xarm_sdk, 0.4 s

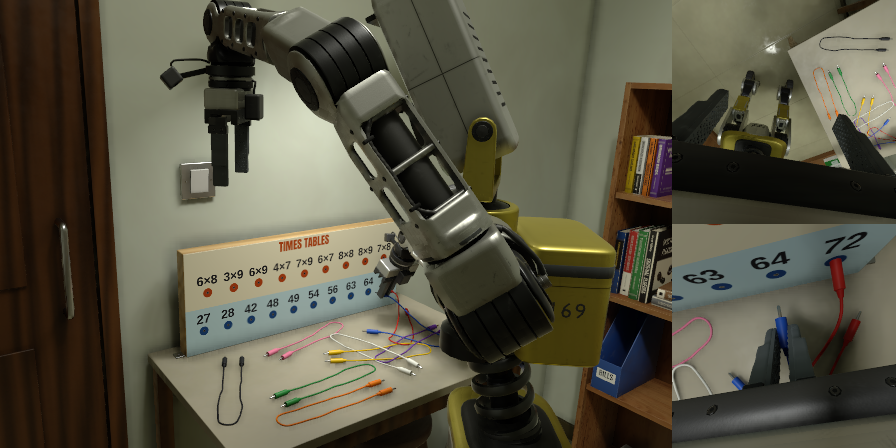R 158 -732 81, 31 -35 -88, -75 -67 0, 10. L 401 -43 523, 0 0 -100, 0 -100 0, 110. Base. Camera 176 805 668, 8 -97 -25, -100 -9 3
right.set_servo_cartesian([157.6, -731.7, 81.4, -180.0, -27.8, -48.3])
right.set_gripper_position(77)
left.set_servo_cartesian([401.3, -42.6, 522.9, 180.0, 0.0, 0.0])
left.set_gripper_position(850)
base.move(0.0, 0.0, 0.0)

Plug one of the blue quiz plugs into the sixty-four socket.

right.set_servo_cartesian([166.7, -745.5, 69.5, -180.0, -27.9, -49.5])
right.set_gripper_position(0)
left.set_servo_cartesian([401.1, -42.3, 523.0, 180.0, 0.0, 0.0])
base.move(-0.1, 0.1, 0.0)
